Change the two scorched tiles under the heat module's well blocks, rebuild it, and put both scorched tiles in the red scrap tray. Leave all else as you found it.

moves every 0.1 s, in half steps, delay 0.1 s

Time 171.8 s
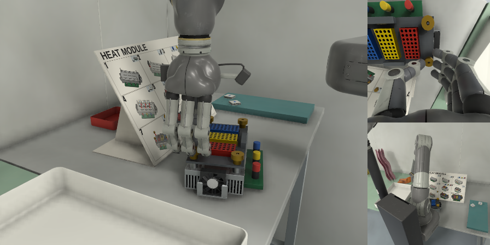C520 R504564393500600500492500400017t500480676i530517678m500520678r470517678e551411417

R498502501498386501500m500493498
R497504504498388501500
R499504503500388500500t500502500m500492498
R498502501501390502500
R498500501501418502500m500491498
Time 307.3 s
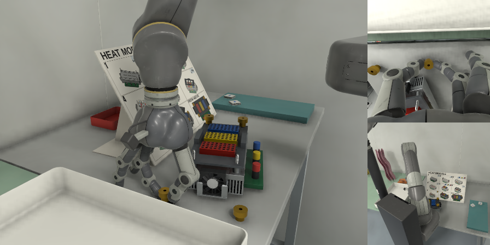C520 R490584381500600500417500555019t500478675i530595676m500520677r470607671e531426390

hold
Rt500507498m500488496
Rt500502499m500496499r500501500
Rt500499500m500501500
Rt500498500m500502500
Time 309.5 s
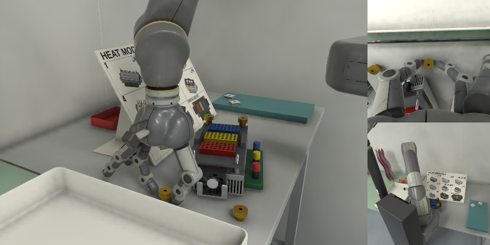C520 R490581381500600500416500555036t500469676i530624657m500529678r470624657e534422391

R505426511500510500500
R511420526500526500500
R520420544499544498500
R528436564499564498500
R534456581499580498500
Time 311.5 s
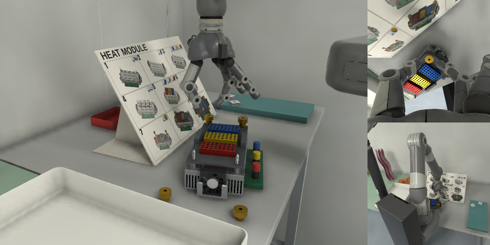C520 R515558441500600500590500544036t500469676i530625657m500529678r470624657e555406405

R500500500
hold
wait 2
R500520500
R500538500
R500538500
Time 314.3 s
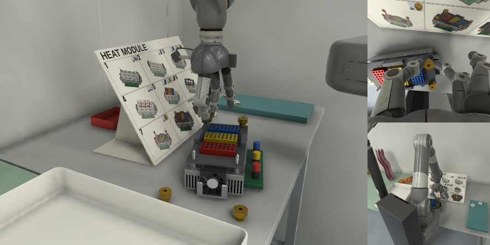C520 R515563441500600500541500591019t500478675i530598674m500520677r470600674e555407413

R500478500
R502492499499500498500
hold
hold
R498494514500516500500
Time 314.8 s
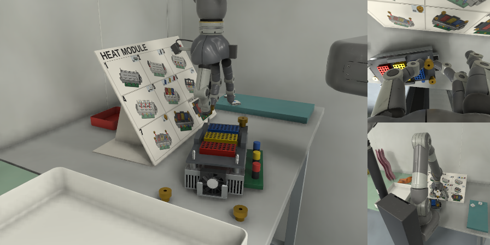C520 R515560441500600500541500591019t500478675i530595676m500520677r470595676e557406412

R496494531500532500500
R493512548500548500500
R492536560500560500500
R492560551500550500500
R495574534501534502500
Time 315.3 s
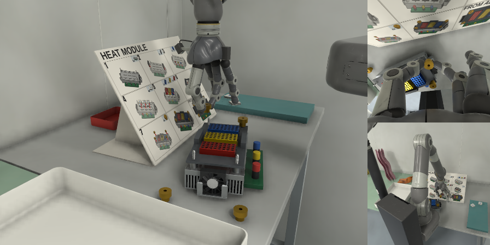C520 R514564453501600500573500568019t500478675i530595676m500520677r470595676e549413417

R499578516501518502500
R501572506501508502500
R501556502
R499538498
R499518498
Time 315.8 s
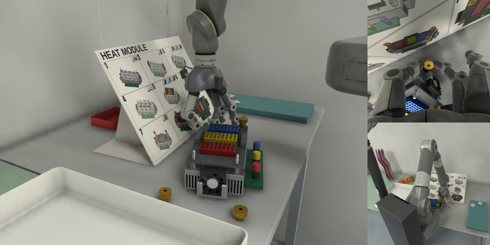C520 R513583456500600499581500559019t500478675i530595676m500520677r470595676e540424425

hold
hold
hold
Rt500505498m500492497
Rt500501500m500499500
Rt500498500m500501500
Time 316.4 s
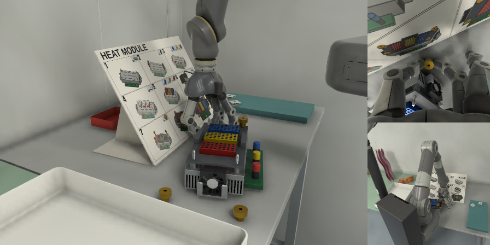C520 R513584456500600500581500559020t500477675i530595676m500521677r470595676e540425426

Rt500497500m500502500
Rt500496500m500503500
Rt500494500i500508496m500506500r500508496
Ri500517491r500517491
Rt500496500i500519489m500504500r500520488
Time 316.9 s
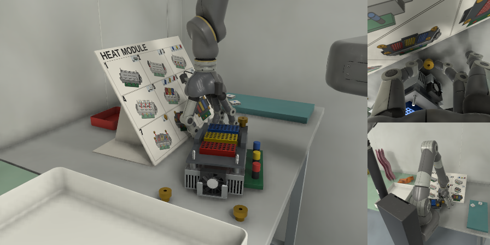C520 R513584456500600500581500559030t500472676i530599675m500526678r470598675e540425426

Ri500515490r500519487
Ri500510492m500501500r500512491
Rt500499500i500510492r500509492
Ri500508493r500506495
hold
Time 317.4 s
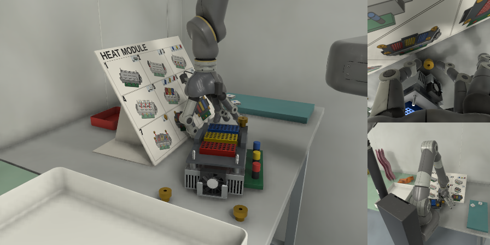C520 R513584456500600500581500559036t500469676i530621660m500529678r470621660e539425426

hold
Ri500505496
Ri500505496
hold
R500498500
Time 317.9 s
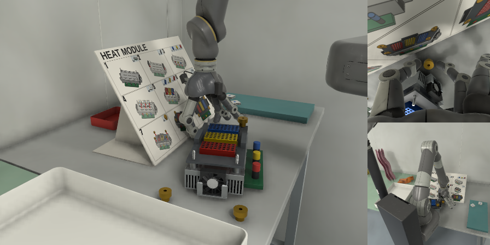C520 R513584456500600500581500559036t500469676i530623658m500529678r470625657e539425426

hold
hold
hold
R500480500e511486495
R502456499e522470482
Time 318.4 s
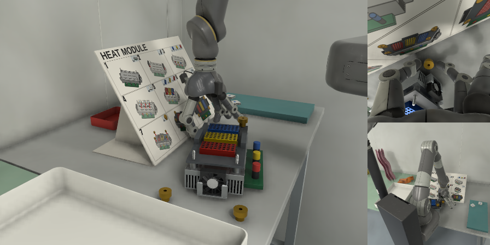C520 R513582456500600500581500559036t500469676i530625657m500529678r470625657e541423425

R504434498500506500500e531456469
R508420494500516500500e538448456
R519412484499540498500e544442440
R533416472499568498500e547444429
R542438463499588498500e541456430
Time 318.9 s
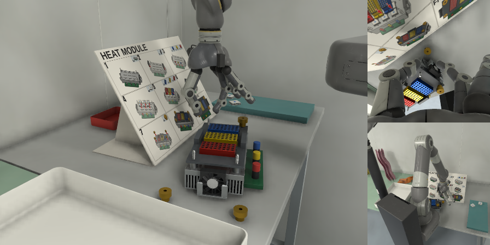C520 R517561452499600500595501532036t500469676i530625657m500529678r470625657e552409412

R547466460499600498500e529470438
R549486460499604498500
R551496459499604498500
R551500459499602498500
R545502461501596497500
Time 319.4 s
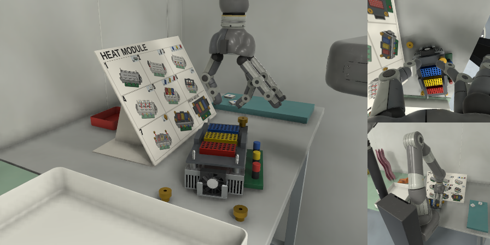C520 R531556441499600500579500439036t500469676i530625657m500529678r470625657e559403397

R537508470501574497500e492502457
R523514479499550498500e478512464
R511510490499524498500e480510479
R504504498500506500500e493504490
Re499502498
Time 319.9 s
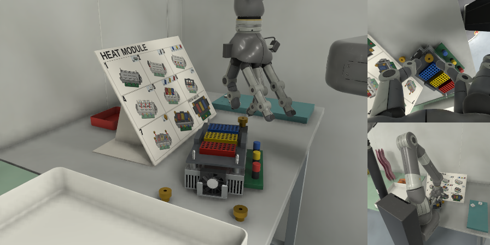C520 R536558437500600500548500412036t500469676i530625657m500529678r470625657e556404390

hold
hold
hold
hold
R500520500
R500538500
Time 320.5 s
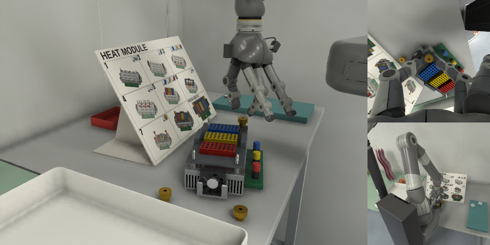C520 R537560437500600500548500412036t500469676i530625657m500529678r470625657e554405391

R500538500
R500526500
R502514499
hold
hold
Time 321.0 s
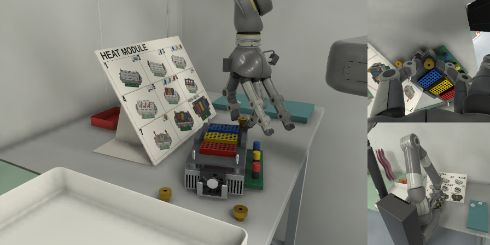C520 R537566436500600500548500412036t500469676i530625657m500529678r470625657e549409394

hold
Rt500508500m500492500
Rt500511500m500488500
Rt500505500m500496500
Rt500504499i500498501m500495498r500499501
Rt500506498i500495504m500489496r500496504
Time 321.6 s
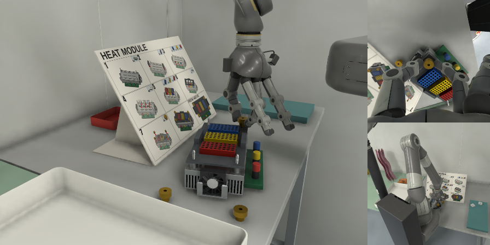C520 R537566436500600500548500412024t500475676i530624657m500523678r470625657e549409395

Rt500510496i500493506m500482493r500492507
R500500500500482500500t500510496i500492506m500484494r500491507
R500498500500446500500t500511496i500492506m500484494r500492507
R499498503500422500500i500492506r500492506
R501498502500416500500i500492505r500492505
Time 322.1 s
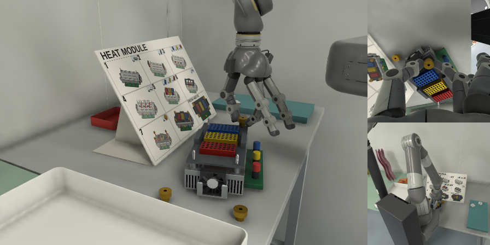C520 R537566436500600500575500434021t500477675i530614666m500521677r470614666e551407398

R500498500500416500500i500492505r500492505
R498498501500416500500i500492505r500494504
R499498503500416500500i500492505r500493504
R498498501500418500500i500492505
R500494500500436500500i500492504r500496502
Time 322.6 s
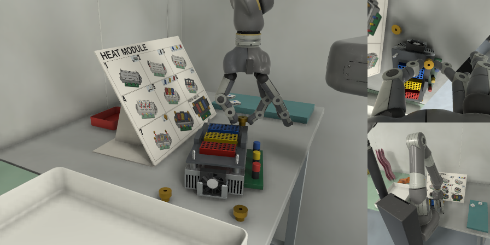C520 R537566436500600500600500510021t500477675i530601673m500521677r470602673e556405405

R500486500500470500500r500497502
R500478500r500497501
R500470500i500497501
R500472500
Rr500497501
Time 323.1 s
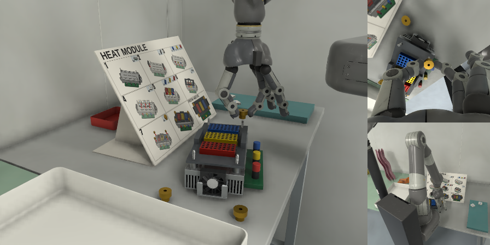C520 R537560437500600500597500523020t500477675i530595676m500521677r470598675e562402402

R500498500
hold
hold
R502476499
R500448500
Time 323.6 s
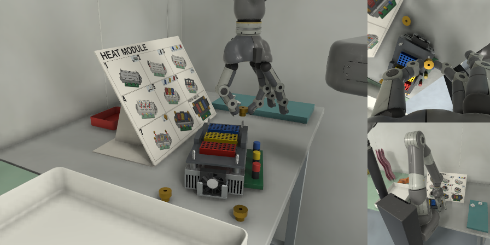C520 R536558437500600500597500523020t500477675i530594676m500521677r470596676e564400401

R496422500498498501500
R489406501500494500500
R480400501500488500500
R473398500499484498500
R460404500499476498500
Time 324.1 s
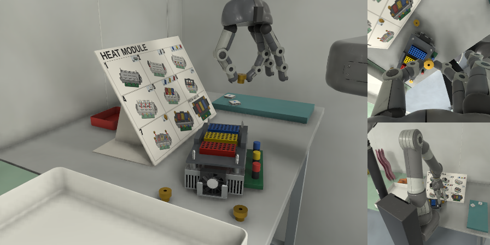C520 R533533436499600500595501531020t500477675i530594676m500521677r470595676e588392397

R446412500499468498500
R428428498501458497500
R411444498500448500500
R401466499500442500500
R396486499500438500500
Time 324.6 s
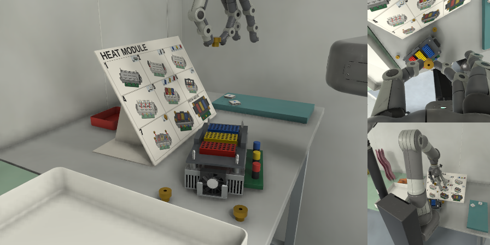C520 R512515436500600500574500567020t500477675i530594676m500521677r470595676e585393395

R394496495500436500500
R394500491498436501500
R396500485498436501500
R397500482499436503500
R398500475499436503500
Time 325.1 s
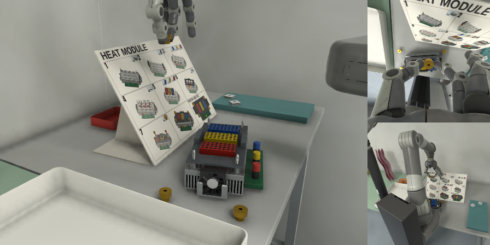C520 R483515433501600500521500598020t500477675i530594676m500521677r470595676e562401394

R400500470499436503500
R400498465501436502500
R402500462501436502500
R404506457499436503500
R409516457499438503500
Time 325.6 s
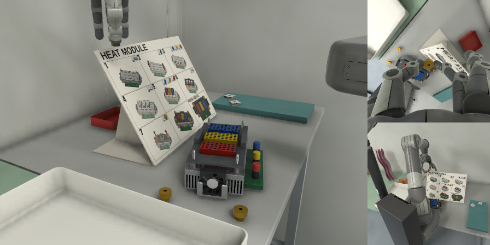C520 R456515422501600500460500592020t500477675i530594676m500521677r470595676e544412395

R417538459499446503500
R427560463499452503500
R443580471501462502500
R456590480501470502500
R468598485499478503500
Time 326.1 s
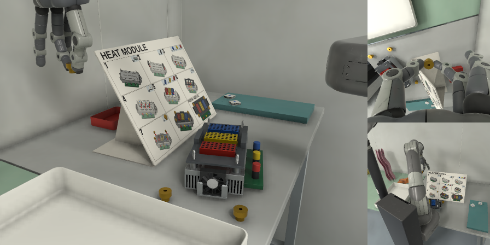C520 R438533413501600500426501567020t500477675i530594676m500521677r470595676e528429396

R474602488499484503500
R482602491499488503500
R487604493499490503500
R492606497501494502500
R495604498
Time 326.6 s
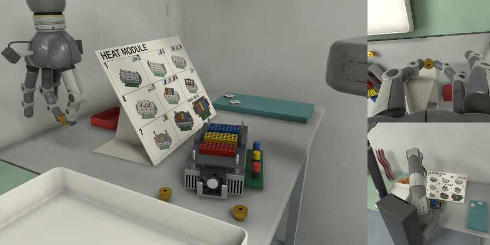C520 R433561411501600500418501557020t500477675i530594676m500521677r470595676e518446397

R496600497499498503500
R500594500
R501574502
R501550502
R501524502
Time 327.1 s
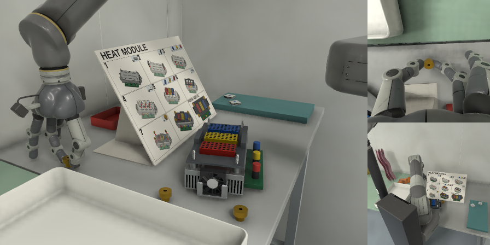C520 R432583410501600499417501556020t500477675i530594676m500521677r470595676e513459399

hold
hold
hold
Rt500508498m500488496r500499500
Rt500503499m500496499
Rt500499500m500501500r500501500
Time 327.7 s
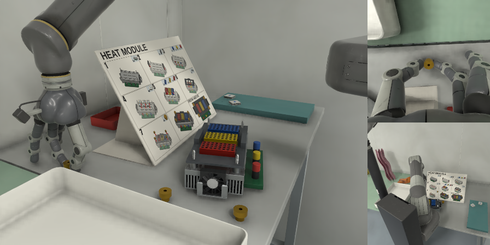C520 R432584410500600499418501557021t500477675i530594676m500521677r470595676e513460399

Rt500498500m500502500r500501500
R500500500t500497500m500503500
Rt500496500m500504500
Rt500494500i500514493m500505500r500514492
Ri500520489m500504500r500519489
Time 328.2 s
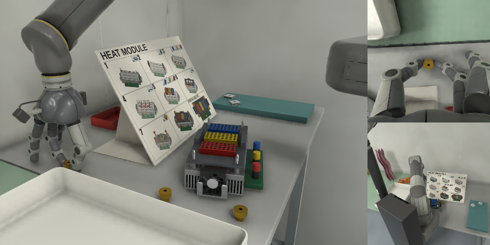C520 R432584410500600499418501557029t500473675i530594676m500525678r470596676e513460399

Ri500522487m500503500r500523486
Ri500516489r500516488
Ri500511491r500510492
Ri500507494r500506495
Ri500505496
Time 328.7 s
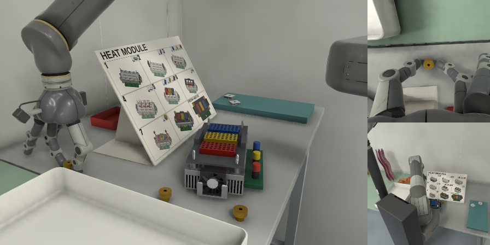C520 R432584410500600499418500557037t500469675i530621660m500529678r470622659e513460399

hold
hold
hold
R500498500
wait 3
R500480500t500491500m500509500
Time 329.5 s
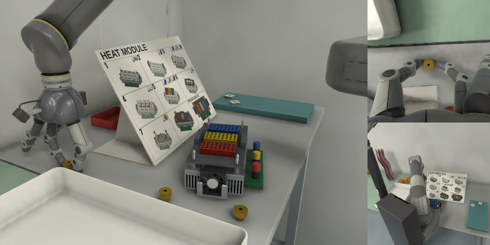C520 R432584410500600499418501557037t500469675i530625657m500529678r470624657e513459399

R502456499t500483500m500518500
R507432496t500475500m500525500
R517420494502496499500t500472500m500527500
R537418484502492499500t500472500m500528500
R559426470500488500500t500475500m500523500
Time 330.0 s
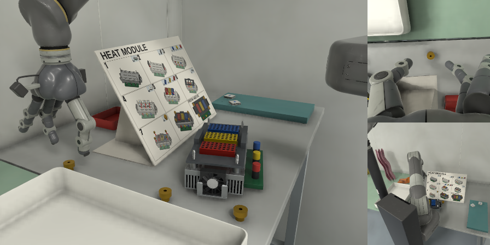C520 R436567408500600500416500554099t500439676i530625657m500561679r470624657e519444397

R578448459500484500500t500482500
R589472455499482498500
R596490456501482497500
R599498461501482497500t500498500
R605500467499482498500t500500499
